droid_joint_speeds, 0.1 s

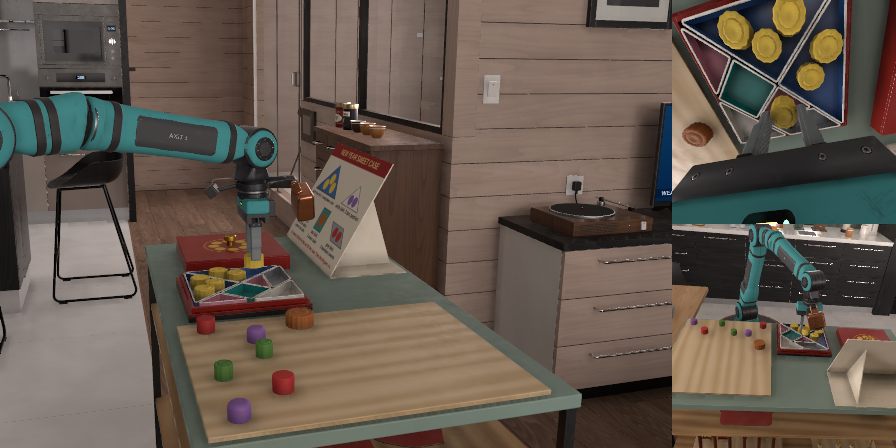R joints -37 15 86 0 79 26, 654 450 99, 0 -1 -100, -20 98 -1, 36. Camera 666 -1063 512, 10 97 -23, 99 -10 1

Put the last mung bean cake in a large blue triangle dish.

[-0.14, 0.13, -0.15, 0.00, 0.01, 0.14, 0.69]
